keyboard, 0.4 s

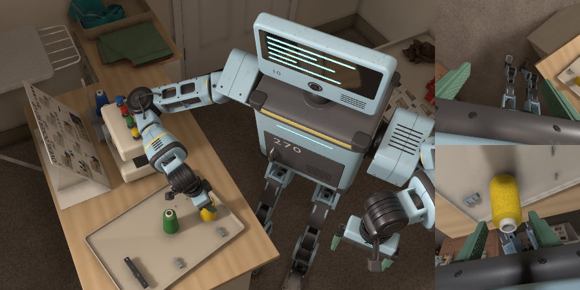R -17 1322 784, 37 92 16, -41 0 91, 63. L 352 1024 459, -1 100 0, -90 -1 43, 110. Base. Camera 1430, 1 79 61, 100 -1 0

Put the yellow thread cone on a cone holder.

R> f13
